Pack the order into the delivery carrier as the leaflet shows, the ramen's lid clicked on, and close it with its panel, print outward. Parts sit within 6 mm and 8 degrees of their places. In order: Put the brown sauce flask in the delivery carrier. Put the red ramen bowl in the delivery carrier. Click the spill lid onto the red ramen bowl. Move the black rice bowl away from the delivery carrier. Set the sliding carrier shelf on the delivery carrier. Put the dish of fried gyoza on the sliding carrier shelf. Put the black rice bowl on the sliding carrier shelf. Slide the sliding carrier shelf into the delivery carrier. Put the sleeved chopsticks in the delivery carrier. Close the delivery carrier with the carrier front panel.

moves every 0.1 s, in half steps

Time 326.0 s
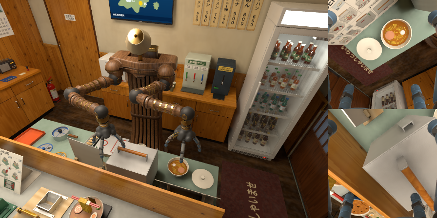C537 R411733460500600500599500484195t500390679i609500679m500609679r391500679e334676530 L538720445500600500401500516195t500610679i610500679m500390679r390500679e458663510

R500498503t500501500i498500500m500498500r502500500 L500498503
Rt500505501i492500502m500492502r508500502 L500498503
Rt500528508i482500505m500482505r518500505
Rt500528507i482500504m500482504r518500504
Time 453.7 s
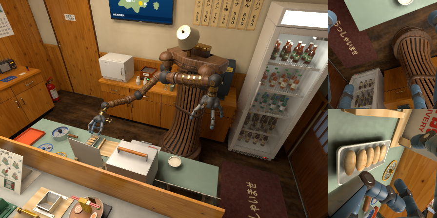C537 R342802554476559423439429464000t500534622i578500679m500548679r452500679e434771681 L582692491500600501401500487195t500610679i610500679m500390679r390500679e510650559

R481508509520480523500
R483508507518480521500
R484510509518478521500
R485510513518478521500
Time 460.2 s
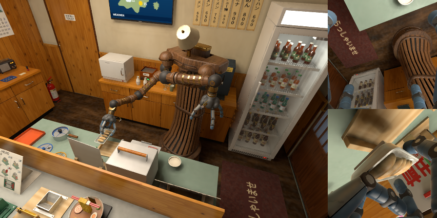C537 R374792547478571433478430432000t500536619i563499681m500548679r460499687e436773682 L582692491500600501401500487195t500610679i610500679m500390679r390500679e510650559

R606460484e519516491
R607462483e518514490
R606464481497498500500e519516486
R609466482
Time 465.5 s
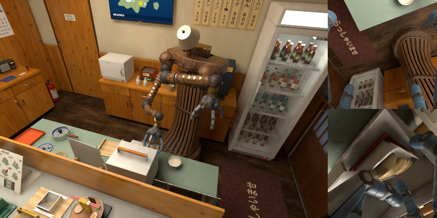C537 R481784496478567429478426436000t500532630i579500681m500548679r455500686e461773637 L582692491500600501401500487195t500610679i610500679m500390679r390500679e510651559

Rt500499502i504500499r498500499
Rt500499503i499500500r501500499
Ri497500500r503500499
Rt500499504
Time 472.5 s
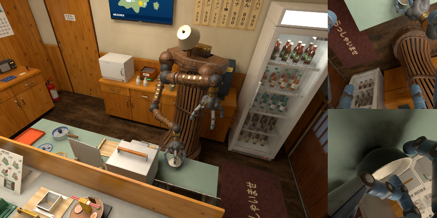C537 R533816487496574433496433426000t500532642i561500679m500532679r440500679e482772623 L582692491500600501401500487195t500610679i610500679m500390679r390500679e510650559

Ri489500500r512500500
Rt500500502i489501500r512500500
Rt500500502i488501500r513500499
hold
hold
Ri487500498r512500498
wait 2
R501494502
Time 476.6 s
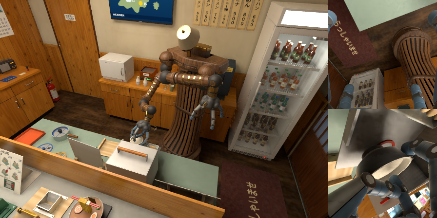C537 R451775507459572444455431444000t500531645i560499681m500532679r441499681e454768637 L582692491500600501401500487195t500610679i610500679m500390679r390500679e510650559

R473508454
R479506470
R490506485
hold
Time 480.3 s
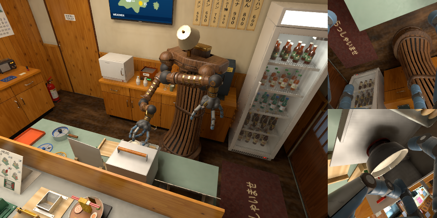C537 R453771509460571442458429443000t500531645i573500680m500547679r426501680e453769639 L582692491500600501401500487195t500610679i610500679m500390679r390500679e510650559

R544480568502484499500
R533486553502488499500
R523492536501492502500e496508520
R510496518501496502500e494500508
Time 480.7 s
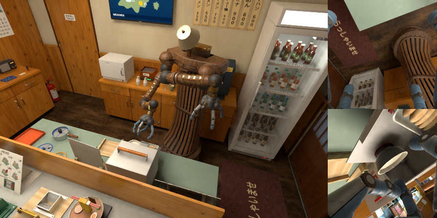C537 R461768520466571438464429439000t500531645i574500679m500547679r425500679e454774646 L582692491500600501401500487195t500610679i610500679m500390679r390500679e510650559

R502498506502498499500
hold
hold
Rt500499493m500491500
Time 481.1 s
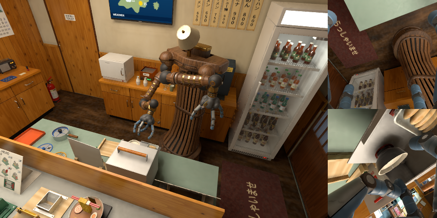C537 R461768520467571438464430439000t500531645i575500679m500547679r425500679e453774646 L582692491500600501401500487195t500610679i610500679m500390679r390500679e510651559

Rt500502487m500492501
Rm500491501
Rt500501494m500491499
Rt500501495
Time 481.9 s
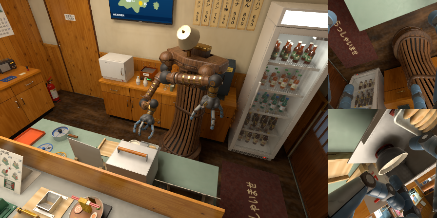C537 R461768520467571438464430439000t500534625i575500679m500533679r425500679e453774646 L582692491500600501401500487195t500610679i610500679m500390679r390500679e510650559

hold
hold
B501496500
B506485499
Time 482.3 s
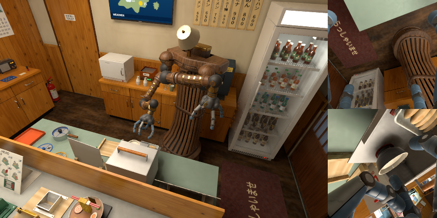C537 R460768521466571438464430438000t500534622i575500679m500533679r425500679e453774646 L582692491500600501401500487195t500610679i610500679m500390679r390500679e509650559

B511471497
B516459496
B518451496
B519450496
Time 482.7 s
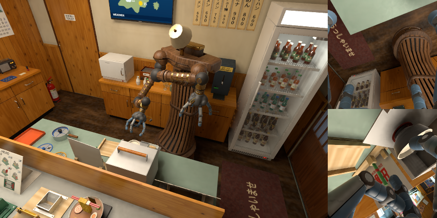C537 R439768530466571439463430439000t500534622i575500679m500533679r425500679e436774655 L559691499500600501401500488195t500610679i610500679m500390679r390500679e491651568

B517455496
B513465497
B508479499
hold
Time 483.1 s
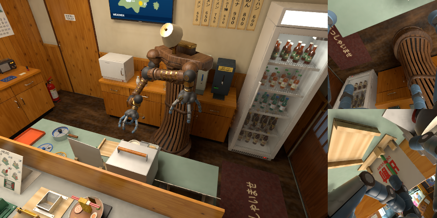C537 R425768537466571439462430439000t500534622i575500679m500533679r425500679e421774662 L545691505501600500401501489195t500610679i610500679m500390679r390500679e476650573

hold
hold
hold
hold
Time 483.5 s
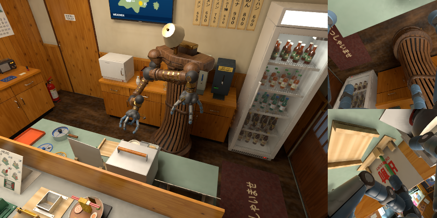C537 R427768535465571439463430439000t500534622i575500679m500533679r425500679e421774661 L548692504500600501401500489195t500610679i610500679m500390679r390500679e476650573

R494500505
hold
hold
hold
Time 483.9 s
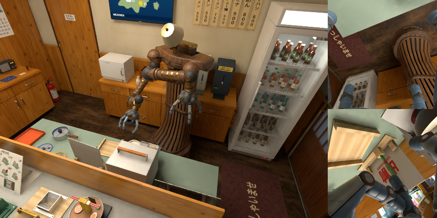C537 R426768536466571439463430439000t500534622i575500679m500533679r425500679e421774662 L547692504500600501401500489195t500610679i610500679m500390679r390500679e476651574

R518504500496498501500
R537510497490496504500
R563522493483492507500
R584532490476488513500
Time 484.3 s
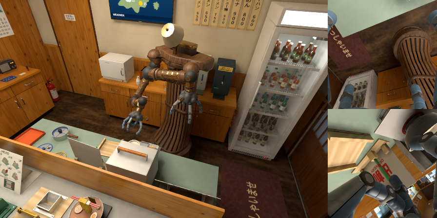C537 R436772534466564431468423444000t500534622i575500679m500532679r425500679e426778664 L547692504500600501401500489195t500610679i610500679m500390679r390500679e476650573

R596542488472486514500e556552546
R596546485472488514500e559550549
R595552484472488514500e565548550
R592556483472488514500e566546551
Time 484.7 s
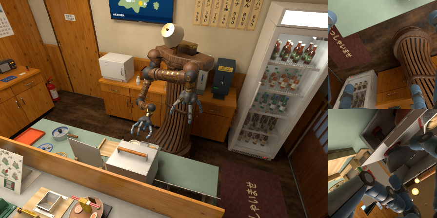C537 R457782530467546417481411458000t500534622i575500679m500532679r425500679e439789674 L547692504500600501401500489195t500610679i610500679m500390679r390500679e476650573

R587558485471488512500e565540550
R584556487472488514500e562534544
R567544492478490511500e547524533
R544530496485492508500
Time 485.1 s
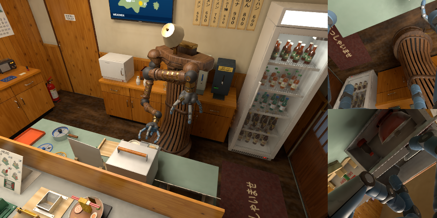C537 R473792526471528409492404473000t500534622i575500679m500532679r425500679e452796683 L547692504500600501401500489195t500610679i610500679m500390679r390500679e476651573

R520516498
hold
R500500503499500498500 L498498504
hold
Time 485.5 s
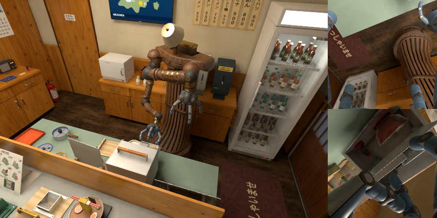C537 R475793526471526408492403475000t500534622i575500679m500532679r425500679e454797684 L547692504500600501401500489195t500610679i610500679m500390679r390500679e476651574

hold
hold
hold
R498498501
R497498503
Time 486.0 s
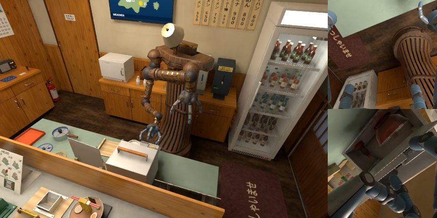C537 R474793526471526408492403475000t500534622i575500679m500532679r425500679e454797684 L547692504500600501401500489195t500610679i610500679m500390679r390500679e476651574

hold
hold
hold
R496498495
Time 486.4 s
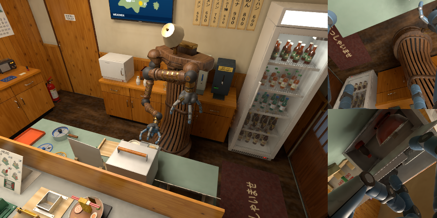C537 R474793526471526408492403475000t500534622i575500679m500532679r425500679e454797684 L547692504500600501401500489195t500610679i610500679m500390679r390500679e476651574

R494496487
R489496475
R485496465
R486496459
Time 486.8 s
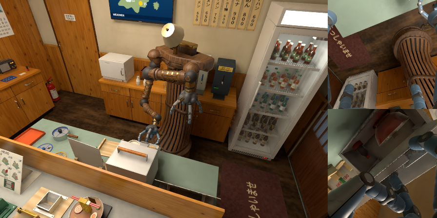C537 R472793519471526408492403475000t500534622i574500679m500532679r425499679e450795678 L547692504500600501401500489195t500610679i610500679m500390679r390500679e476651574

R486496459
R483496456i501501500r501501500e471472451
R483496454i502501500e472470450
R483496454i502502500r501502501e478472453
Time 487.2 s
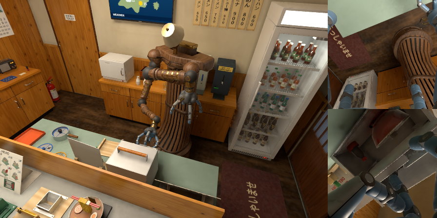C537 R469792509471526408492403475000t500534622i575500679m500532679r426500679e445789669 L547692504500600501401500489195t500610679i610500679m500390679r390500679e476651574

R483496456e482474455
R484496458e484474458
R486496459i501500501r500500501e487474458
R486496459i499498500r499498499e488474460
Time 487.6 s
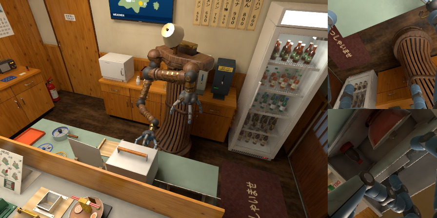C537 R466792499471526408492403475000t500534622i576501679m500532679r426501680e442784659 L547692504500600501401500489195t500610679i610500679m500390679r390500679e476651574

R484496458i498497500r499497499e490472458
R484496458i497497500r498497498e491472460
R486496459i496498500e494472460
R487496467i497500500r499500499e497476466
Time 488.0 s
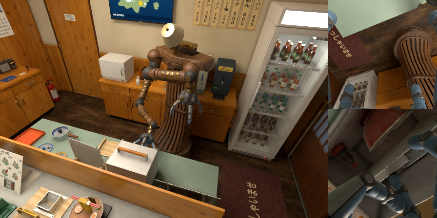C537 R463792490471526408492403475000t500534622i574498679m500532679r424498678e441779651 L547692504500600501401500489195t500610679i610500679m500390679r390500679e476651574

R490496474i497503500r500502501e499480472
R490496479i499505501r501504502e499482477
R494496484i501506501r502503502e498486480
R496494490i504506501r503503502e500490484
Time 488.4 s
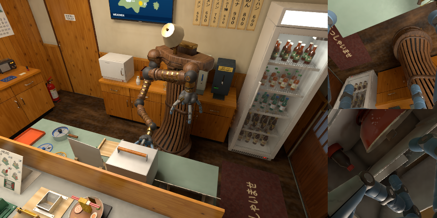C537 R461791485471526408492403475000t500534622i573503679m500532679r425501679e440775647 L547692504500600501401500489195t500610679i610500679m500390679r390500679e475651574

R498496494i505502500r504502501e501492489
R499496498i505499499r504501500e500494494
R500496503i505495499e497496497
R502488506i503492498r502500499
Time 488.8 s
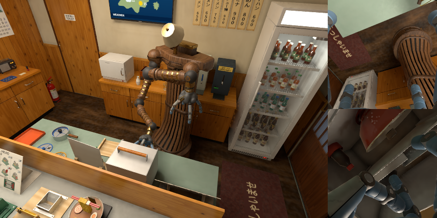C537 R461791485471526408492403475000t500534622i578500679m500532679r428501679e441775646 L547692504500600501401500489195t500610679i610500679m500390679r390500679e476651574

R501478504498498501500i499496500r499499499
R495478494498488501500i497501500r497499499
R491486484500476500500i496503501r497499500
R485492476500468500500
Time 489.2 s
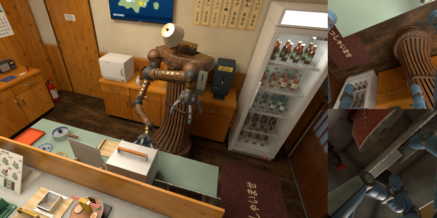C537 R460787482482526405496403475000t500534622i576499679m500532679r426500679e436773646 L547692504500600501401500489195t500610679i610500679m500390679r390500679e476650574

R482496473500464500500
R482498473502464499500
R485498473502466499500
R487496479500474500500
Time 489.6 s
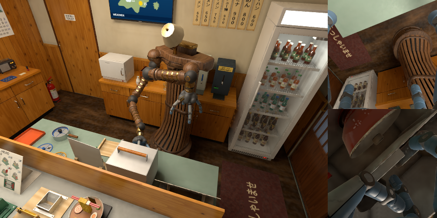C537 R457787475505525403502403475000t500534622i575500679m500532679r425500679e424763644 L547692504500600501401500489195t500610679i610500679m500390679r390500679e476650574

R490496485500486500500
R495498488
R496498490
R498496494r500501500
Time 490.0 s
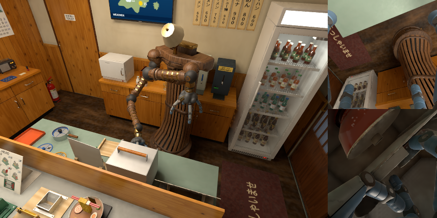C537 R456787472509526404503403475000t500534622i575499679m500532679r426499679e421758640 L547692504500600501401500489195t500610679i610500679m500390679r390500679e476650574

R497496497i500501500
R497498500i500503500r499503500
Rr499504500
R498496501500500500500t500500503i499504500r499504500
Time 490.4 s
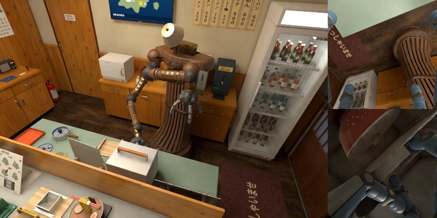C537 R456787472509526404503403474000t500534622i575500679m500532679r426501679e421757640 L547692504500600501401500489195t500610679i610500679m500390679r390500679e476650574

Rt500501504i498504500r498503500
Ri498503500
Rt500499503i497500500r498500500
R502496509500502500500t500498501i497498500r498498500
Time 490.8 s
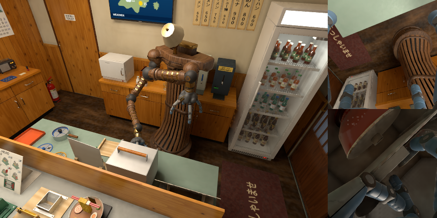C537 R456787472509526404503403474000t500535625i574502679m500532679r425501679e421757640 L547692504500600501401500489195t500610679i610500679m500390679r390500679e476650574

R507494520500506500500t500497500i497496500r499496500
R516490539500512500500t500499498i500497500r500496500e511536528
R522486558500518500500t500500497i501500500r501499500e515548538
R524478567503520500500t500501498i502501500r501501500
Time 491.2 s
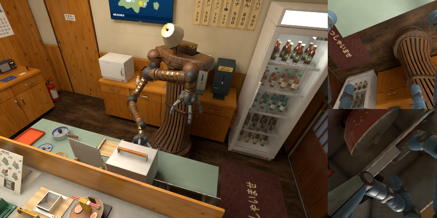C537 R459785482500527404500404473000t500534623i573499679m500532679r425497679e422764646 L547692504500600501401500489195t500610679i610500679m500390679r390500679e476650574

R524468567507520499500r501502500
R522454558516518497500
R518442551526516496500r500501500
R516434542531512496500r500501500
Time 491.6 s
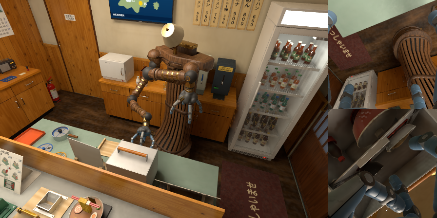C537 R463775494489541409494409460000t500534622i574500679m500532679r425499679e421765649 L547692504500600501401500489195t500610679i610500679m500390679r390500679e476650574

R516432539531510496500e478438450
R515432538533508495500e482432446
R515436535531508496500e491434447
R511450528524506497500
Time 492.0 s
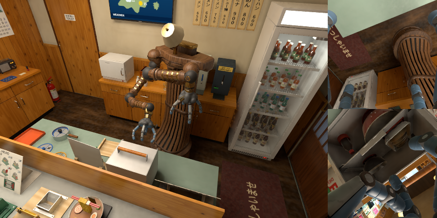C537 R466763502485559421489419442000t500534622i574500679m500532679r425500679e418753639 L547692504500600501401500489195t500610679i610500679m500390679r390500679e476650574

R507466517517504498500
R504482510
hold
R501498504502500499500
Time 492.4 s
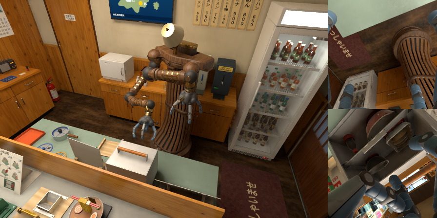C537 R466760503485564424488423437000t500534622i574500679m500532679r425500679e418748635 L547692504500600501401500489195t500610679i610500679m500390679r390500679e476651574

hold
hold
hold
hold
R489490515
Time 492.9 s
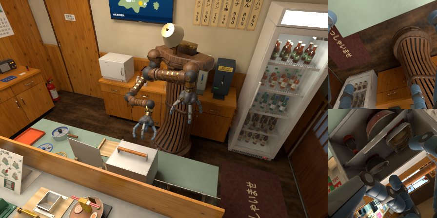C537 R466760503485564425487423437000t500534622i574500679m500532679r425500679e418748635 L547692504500600501401500489195t500610679i610500679m500390679r390500679e476650574

R474480531500500503500
R455466552e461498534
R442454567501500504500e449494545
R434446574500500506500e447492549
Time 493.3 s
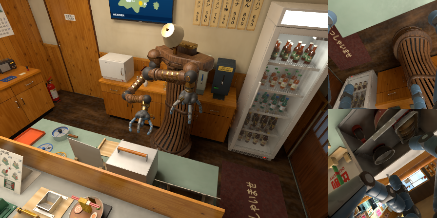C537 R456752515484563424490423437000t500534622i574500679m500532679r425500679e410748642 L547692504500600501401500489195t500610679i610500679m500390679r390500679e476650574

R436444575501498507500e448490550
R437444574502498509500e450484549
R439442572502500509500e453480547
R439438572502500509500e453478547
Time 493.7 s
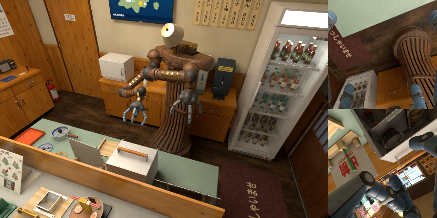C537 R442740531481562424495422437000t500534622i574500679m500532679r425500679e399746654 L547692504500600501401500489195t500610679i610500679m500390679r390500679e476650574

R439436572502500509500e453474547
R439436572502500511500e454468545
R441434573502498511500e456464547
R443432571502498511500e459466547
